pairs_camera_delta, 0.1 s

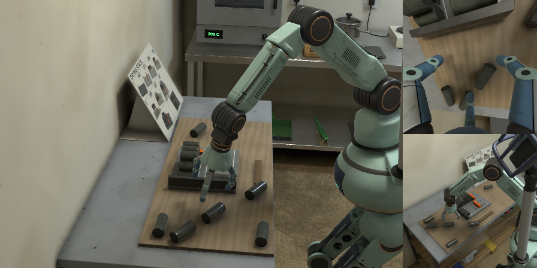R 23 157 1703, -21 80 56, 66 54 -53, 107, tips 0 -62 147, 53 31 147, -53 31 147. Base. Camera 993, 2 -90 -44

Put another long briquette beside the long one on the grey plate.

position x=-6 y=+19 z=-24 rotation rx=+1.4 ry=-9.4 rz=-1.2 thumb thumb_x=+0 thumb_y=+0 thumb_z=+0 index index_x=+0 index_y=+0 index_z=+0 middle middle_x=+0 middle_y=+0 middle_z=+0
